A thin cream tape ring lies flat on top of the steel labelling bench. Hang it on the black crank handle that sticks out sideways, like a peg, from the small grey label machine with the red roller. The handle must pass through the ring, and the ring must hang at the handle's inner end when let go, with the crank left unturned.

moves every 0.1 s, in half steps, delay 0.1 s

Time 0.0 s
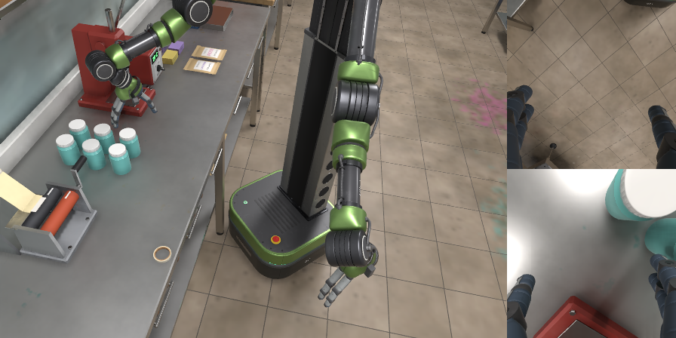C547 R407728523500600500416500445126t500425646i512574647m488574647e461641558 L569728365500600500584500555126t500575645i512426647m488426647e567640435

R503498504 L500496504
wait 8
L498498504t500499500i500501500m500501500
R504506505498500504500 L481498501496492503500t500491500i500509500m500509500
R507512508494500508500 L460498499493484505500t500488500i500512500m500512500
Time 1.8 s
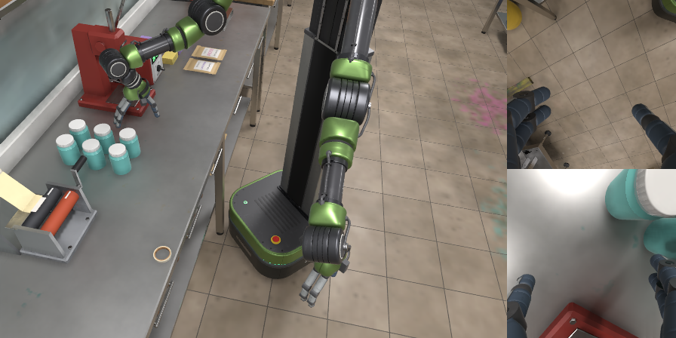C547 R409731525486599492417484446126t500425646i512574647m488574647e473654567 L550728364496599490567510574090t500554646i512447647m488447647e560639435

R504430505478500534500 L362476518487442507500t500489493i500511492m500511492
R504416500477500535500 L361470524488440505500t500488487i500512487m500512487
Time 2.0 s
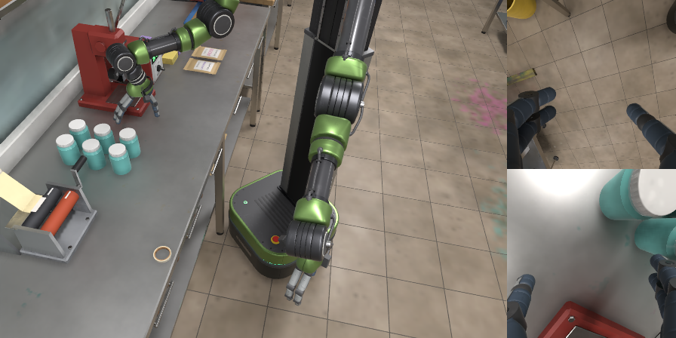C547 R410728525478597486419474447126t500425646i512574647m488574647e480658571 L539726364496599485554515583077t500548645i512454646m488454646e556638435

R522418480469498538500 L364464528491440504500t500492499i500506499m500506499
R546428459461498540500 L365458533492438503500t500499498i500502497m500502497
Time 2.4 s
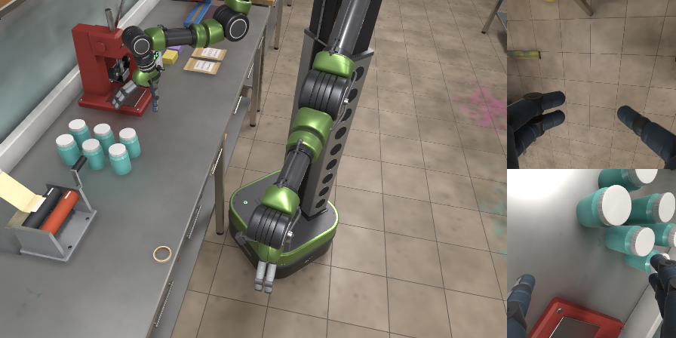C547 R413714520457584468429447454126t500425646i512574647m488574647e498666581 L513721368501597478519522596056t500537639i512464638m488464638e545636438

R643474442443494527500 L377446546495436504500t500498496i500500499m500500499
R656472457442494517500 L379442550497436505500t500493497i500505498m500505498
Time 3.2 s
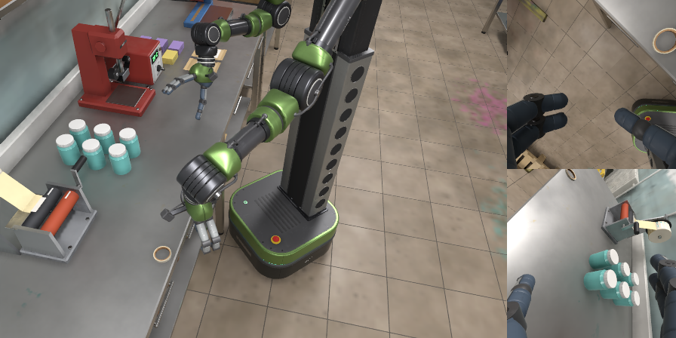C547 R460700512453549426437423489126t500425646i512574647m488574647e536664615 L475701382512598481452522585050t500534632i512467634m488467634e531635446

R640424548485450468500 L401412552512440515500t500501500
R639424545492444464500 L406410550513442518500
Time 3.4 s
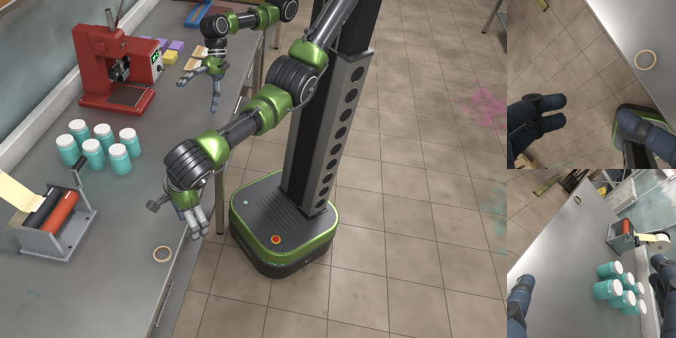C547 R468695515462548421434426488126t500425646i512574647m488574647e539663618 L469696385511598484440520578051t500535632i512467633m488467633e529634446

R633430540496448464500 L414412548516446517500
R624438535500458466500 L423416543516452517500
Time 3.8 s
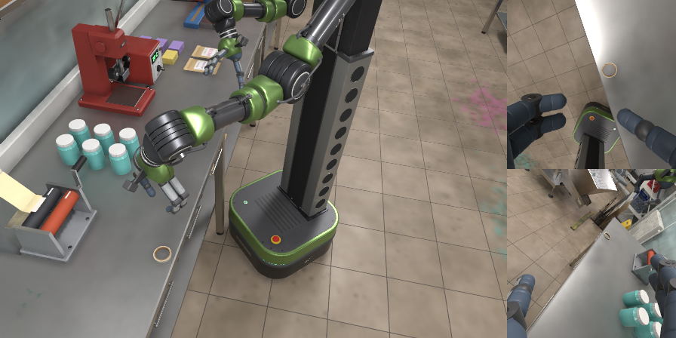C547 R490684521493549413426439471126t500425646i512574647m488574647e546660620 L454682393506600495418508557052t500535632i512466633m488466633e525633448

R553478512501492485500 L473462517507482508500
hold
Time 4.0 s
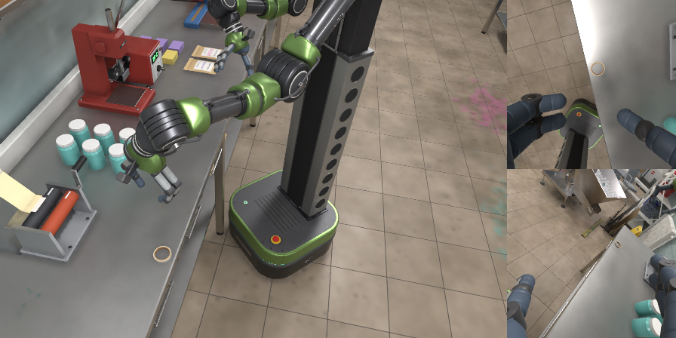C547 R499680523502550413424445466126t500425646i512574647m488574647e547659623 L449676396501600499412502548052t500535632i512466633m488466633e524632449

hold
hold
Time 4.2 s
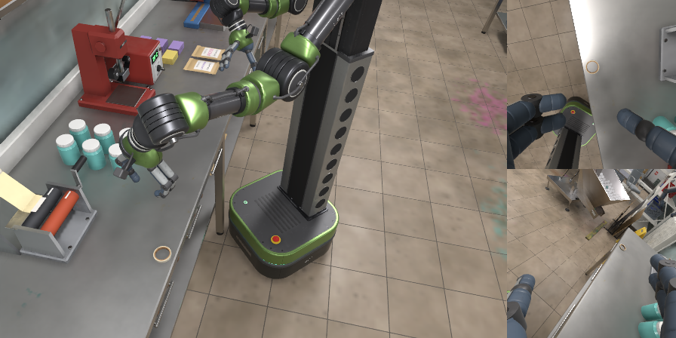C547 R501679523504550413423447466126t500425646i512574647m488574647e547658624 L448675396500600500411500546052t500535632i512466633m488466633e524632449

R502500501
hold
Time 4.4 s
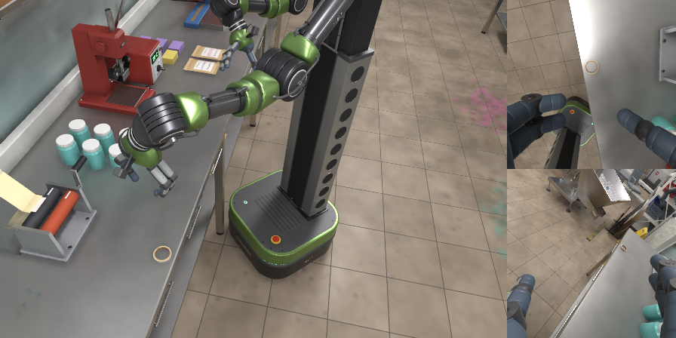C547 R501679523505550413423447465126t500425646i512574647m488574647e547658624 L448675396500600500411500546052t500535632i512466633m488466633e524632449

hold
L503498504
R504498505 L504496505
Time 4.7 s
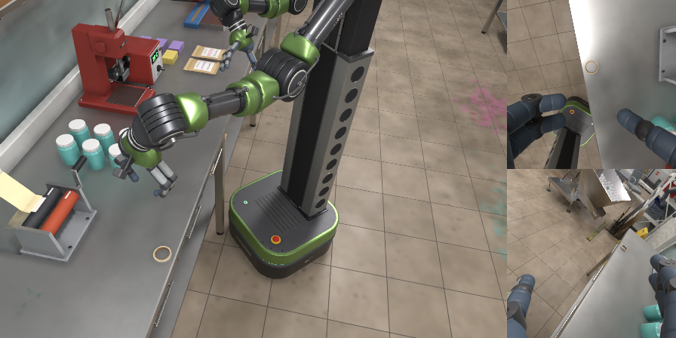C547 R501679523505550413423447465126t500425646i512574647m488574647e547658624 L448675396500600500411500546052t500535632i512466633m488466633e524632449

hold
L504498505
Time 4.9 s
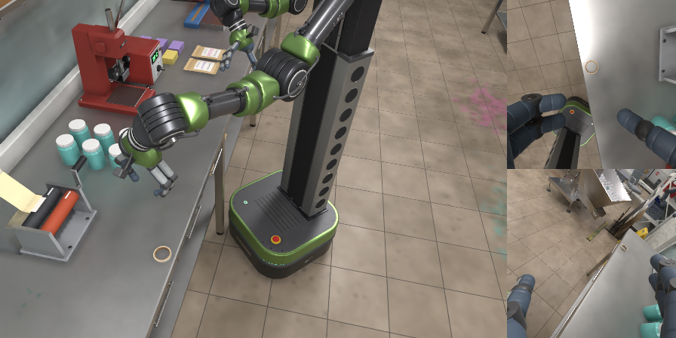C547 R502679523505550413423447465126t500425646i512574647m488574647e547658624 L448675396500600500411500546052t500535632i512466633m488466633e524632449

hold
hold
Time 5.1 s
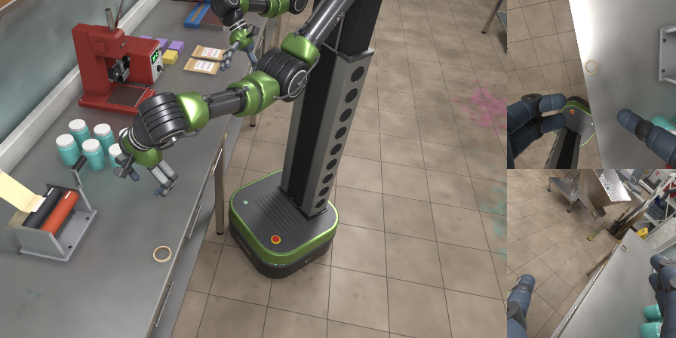C547 R502679523505550413423447465126t500425646i512574647m488574647e548658624 L448675396500600500411500546052t500535632i512466633m488466633e524632449

hold
R501500503
R501506503 L501502503
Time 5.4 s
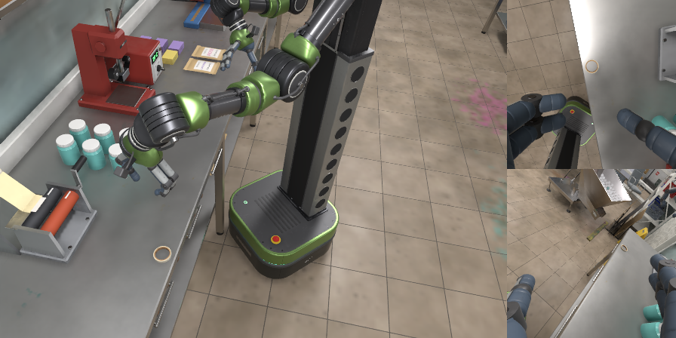C547 R502679523505550413423447465126t500425646i512574647m488574647e548658624 L448675397500600500411500546052t500535632i512466633m488466633e524632449

R501514503e498516499 L502512501e498514499
R502528501e498530499 L502526501e498528499
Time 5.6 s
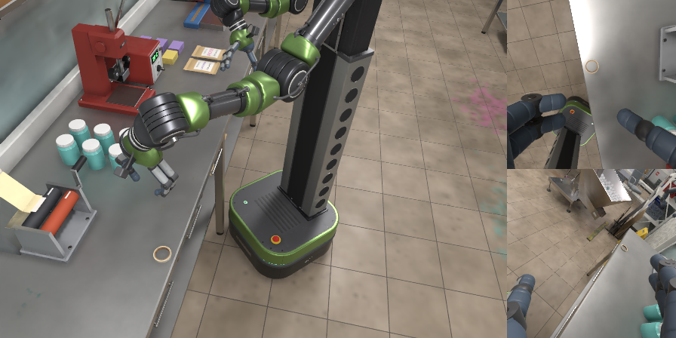C547 R502679524505550413423447465126t500425646i512574647m488574647e548658624 L448675397500600500411500546052t500535632i512466633m488466633e524632449

R502542501e496546498 L502540501e498544499
R502554501e498554499 L501552503e500552500
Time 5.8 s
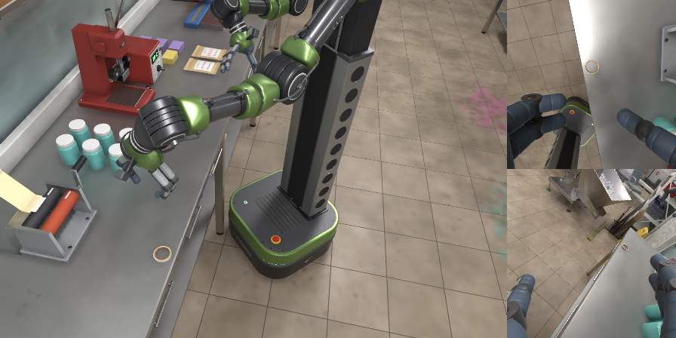C547 R502682524505550413423447465126t500425646i512574647m488574647e548660624 L448678397500600500411500546052t500535632i512466633m488466633e524634449

R501566503e500556500 L501564503e500558500
R501566503e500558500 L501566503e500558500
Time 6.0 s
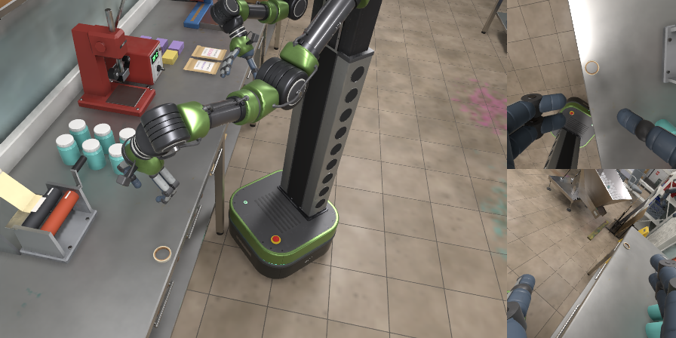C547 R502688523505550413423447465126t500425646i512574647m488574647e548666624 L448684397500600500411500546052t500535632i512466633m488466633e524640449

R501562503e500558500 L501562503e500558500
R502558501e498558499 L502556501e500556500
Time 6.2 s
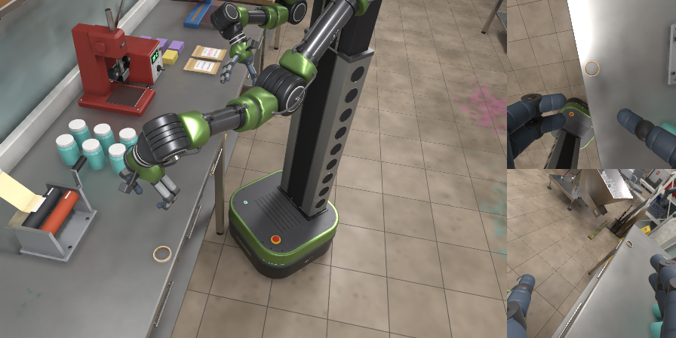C547 R502692524505550413423447465126t500425646i512574647m488574647e548668624 L448688397500600500411500546052t500535632i512466633m488466633e524643449

R502556501e498558499 L502554501e500556500
R502558501e498558499 L502554501e500556500
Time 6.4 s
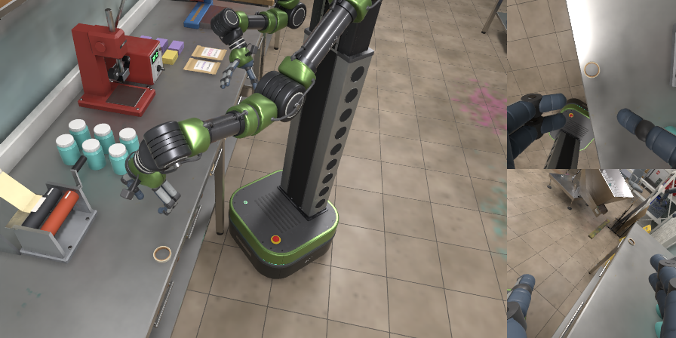C547 R502697523505550413423447465126t500425646i512574647m488574647e548673624 L448693397500600500411500546052t500535632i512466633m488466633e524648449

R501558503e498558499 L501556503e500556500
R501558503e498558499 L501556503e500556500
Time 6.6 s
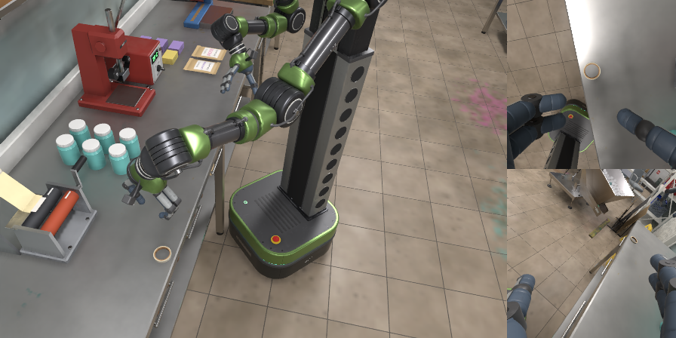C547 R502701523505550413423447465126t500425646i512574647m488574647e548678624 L448697397500600500411500546052t500535632i512466633m488466633e524652449

R501556503e498558499 L501556503e500556500
R501556503e498558499 L502556501e500556500
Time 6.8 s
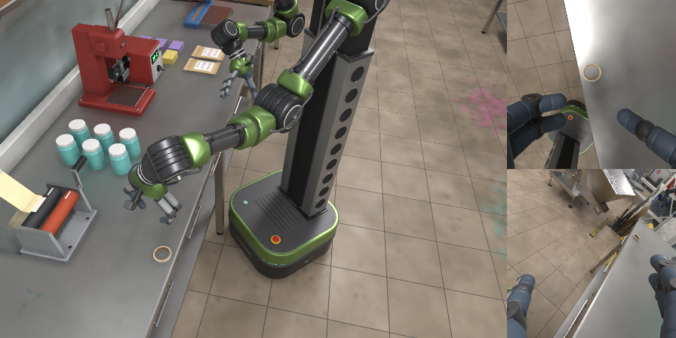C547 R502706524505550413423447465126t500425646i512574647m488574647e548682624 L448702397500600500411500546052t500535632i512466633m488466633e524657449

R502554501e498558499 L502554501e500556500
R502552501e498558499 L502552501e500556500
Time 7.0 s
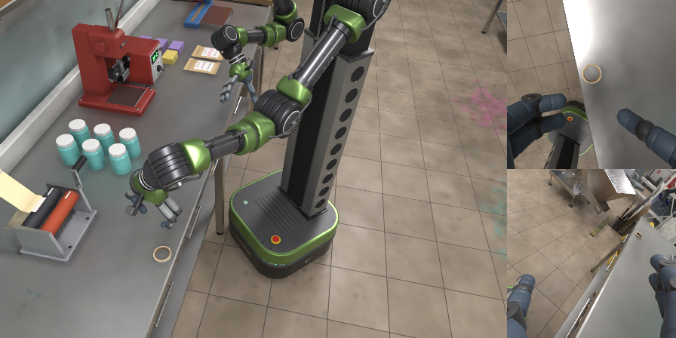C547 R502711524505550413423447465126t500425646i512574647m488574647e548687624 L448707397500600500411500546052t500535632i512466633m488466633e524661449

R502556501e498558499 L501554503e500556500
R501554503e498558499 L501552503e500556500
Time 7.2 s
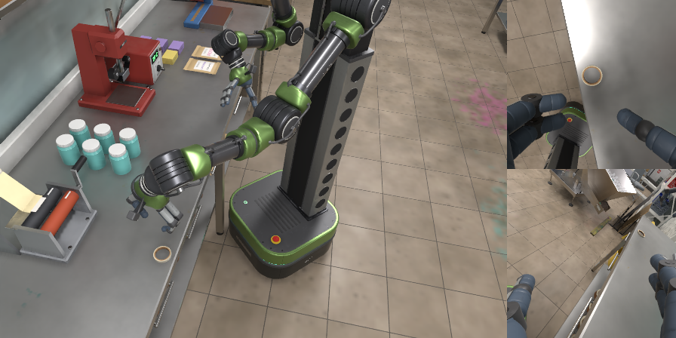C547 R502715523505550413423447465126t500425646i512574647m488574647e548691624 L448711397500600500411500546052t500535632i512466633m488466633e524666449

R501558503e498558499 L501556503e500556500
R501554503e498558499 L502552501e500556500
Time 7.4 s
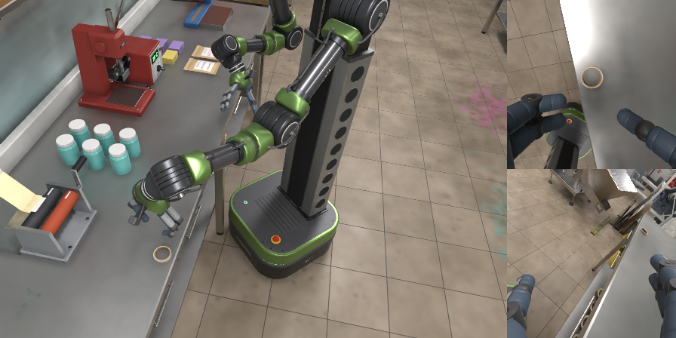C547 R502721524505550413423447465126t500425646i512574647m488574647e548698624 L448717397500600500411500546052t500535632i512466633m488466633e524673449

R502548501e496560498 L502546501e498554499
R502534501e495552497 L502534501e498546499
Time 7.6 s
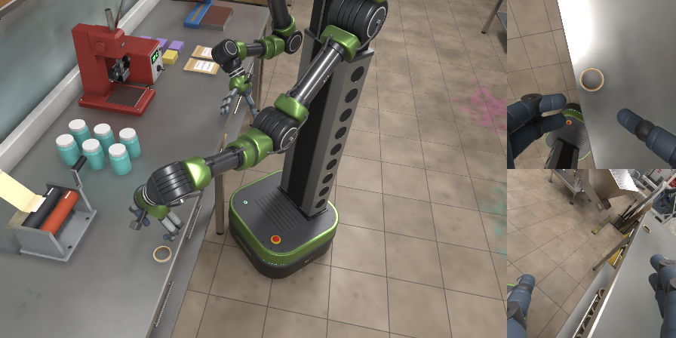C547 R502724524505550413423447465126t500425646i512574647m488574647e548701624 L448720397500600500411500546052t500535632i512466633m488466633e524675449

R502520501
hold
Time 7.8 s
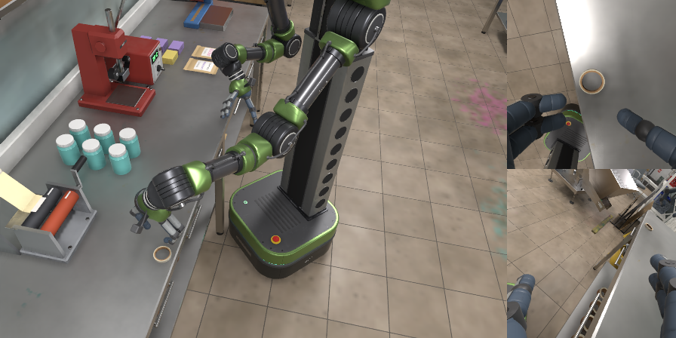C547 R502727523505550413423447465126t500425646i512574647m488574647e547707624 L448723397500600500411500546052t500535632i512466633m488466633e524681449

hold
hold
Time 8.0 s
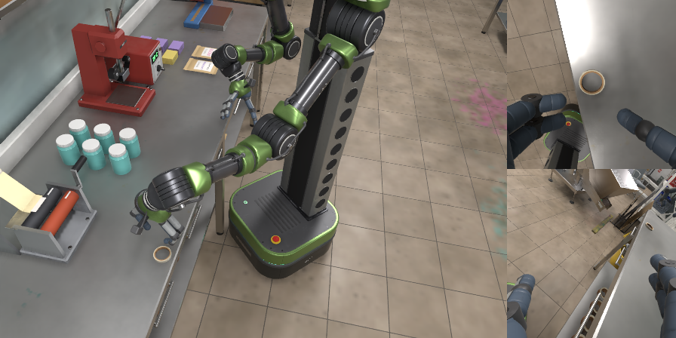C547 R502727523505550413423447465126t500425646i512574647m488574647e547707624 L448723396500600500411500546052t500535632i512466633m488466633e524681449

L501530503
L499562502
L499586502
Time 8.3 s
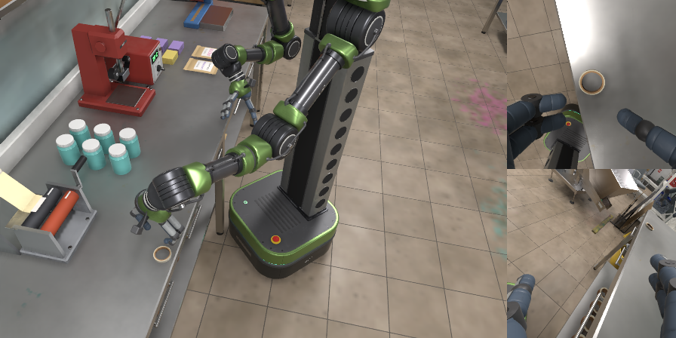C547 R502727524505550413423447465126t500425646i512574647m488574647e547707624 L448725397500600500411500546052t500535632i512466633m488466633e524681449

L499594502
L499594502
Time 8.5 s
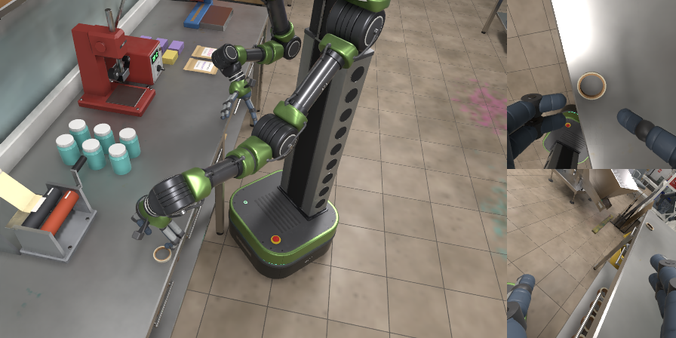C547 R502728524505550413423447465126t500425646i512574647m488574647e547707624 L448733396500600500411500546052t500535632i512466633m488466633e524681450

L501592503
L502572501
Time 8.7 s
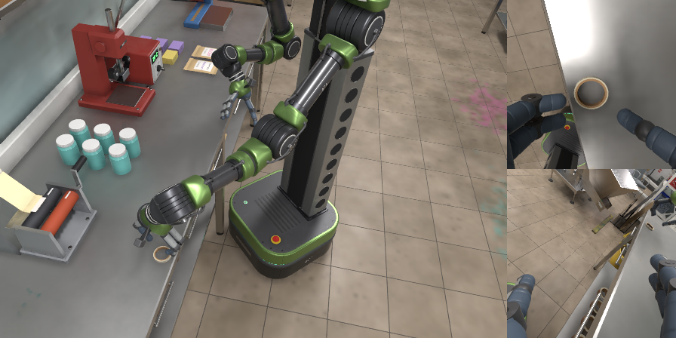C547 R502728523505550413423447465126t500425646i512574647m488574647e547707624 L448738396501600500411500546052t500535632i512466633m488466633e524682450

L502550501
hold
